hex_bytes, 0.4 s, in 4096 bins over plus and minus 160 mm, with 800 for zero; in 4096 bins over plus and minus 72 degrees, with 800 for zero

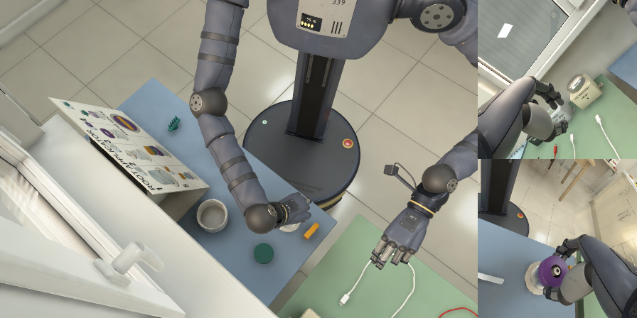R 83 1072 320, -1 100 0, 84 1 54, 52, tips 16 14 124, 24 80 125, 6 80 125, -10 43 56, -22 42 50. L 290 972 179, -21 85 -49, 63 50 59, 26, tips 14 -26 124, 23 -67 125, 6 -67 125, -10 -40 66, -21 -39 60. Base. Camera 1144, -5 91 41, 100 5 0

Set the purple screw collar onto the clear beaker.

80280B83C7F77F78019DC800800800800800800800800800800800800800800800800800800800800800BB0800800800800800800800800800800800800800800800800800800
